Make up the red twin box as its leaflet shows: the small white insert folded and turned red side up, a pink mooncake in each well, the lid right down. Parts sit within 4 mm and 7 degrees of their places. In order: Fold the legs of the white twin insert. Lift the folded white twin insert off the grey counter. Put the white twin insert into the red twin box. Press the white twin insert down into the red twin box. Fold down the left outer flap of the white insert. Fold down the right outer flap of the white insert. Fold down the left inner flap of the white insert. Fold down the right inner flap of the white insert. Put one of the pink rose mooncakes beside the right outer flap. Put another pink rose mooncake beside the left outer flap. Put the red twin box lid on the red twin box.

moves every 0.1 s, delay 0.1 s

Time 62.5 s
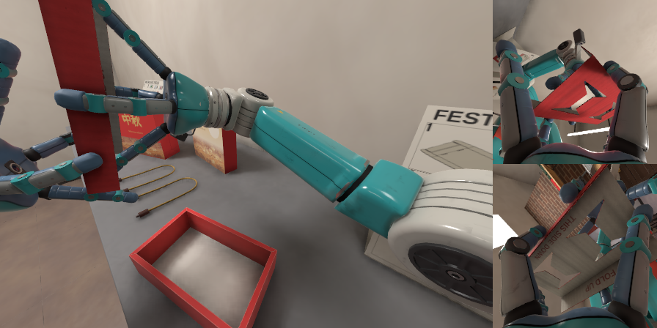C529 R458506300416479450551500414106t500440623i593500611m500559623r408500612e551532275 L454519298584481550449498586104t500561624i593500611m500443624r406500610e372526210 E492529

Rt500498500i503500497m500503500r497500497 Lt500489500i494500505m500514500r505500504
Rt500497500 Lt500488500i494500504m500513499r505500504
Li494500504r506500504
Rt500499500i502500498 Lt500492500r506500504
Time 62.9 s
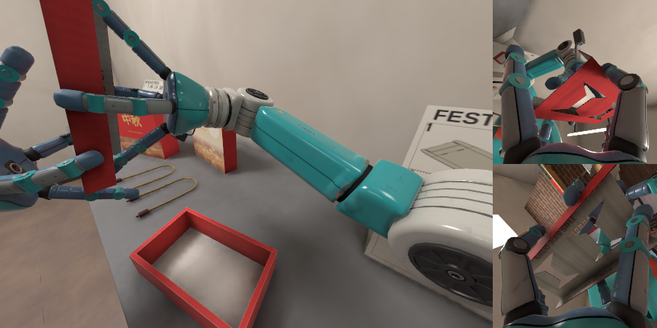C529 R458506300416479450551500414110t500438623i593500611m500561623r408500612e551532275 L454519299584481550449498586096t500556624i586500616m500447624r411500615e372526210 E492529

Lt500496500i495500503m500510500
Ri502500498 Lt500498500m500507500r503500502
Ri502500498 Lt500499500i499500501m500504500
Ri502500498 Lt500499500i501500499m500502500r499500499
